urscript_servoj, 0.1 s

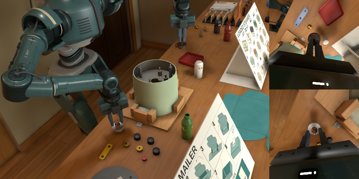R joints 78 61 -101 118 -106 73 -81, 374 -254 39, 0 0 -100, 64 77 0, 30. L joints 107 51 -108 104 -81 84 -11, 456 245 190, -1 1 -100, 87 49 0, 7. Torso joints 394. Base. Camera 883 -836 761, -45 66 -60, 86 50 -10
servoj([1.3561, 1.0697, -1.7679, 2.0570, -1.8532, 1.2797, -1.4066]) # right
rq_move(184) # right
servoj([1.8673, 0.8964, -1.8887, 1.8093, -1.4102, 1.4586, -0.1867]) # left
rq_move(238) # left
set_torso([0.394])
set_base([0.000, 0.000, 0.0000])

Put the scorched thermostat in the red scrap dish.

servoj([1.8100, 1.0244, -1.9222, 1.7716, -1.4774, 1.4152, -0.2206]) # left
rq_move(254) # left
set_base([0.000, 0.000, 0.0001])
